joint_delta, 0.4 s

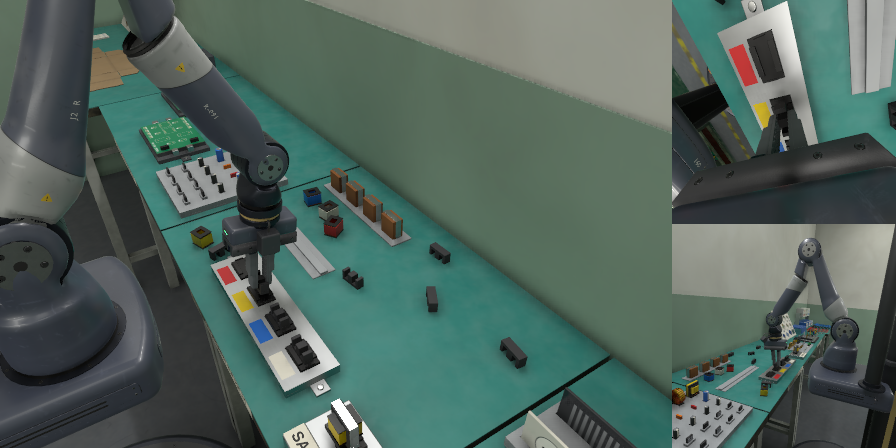R joints -3 36 115 1 38 -88, 358 17 49, -14 0 -99, 99 1 -14, 14. Torso joints 508. Base. Camera 170 -627 618, 38 72 -58, 87 -49 -5

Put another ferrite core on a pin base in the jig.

R502510501498490499486 B500500500
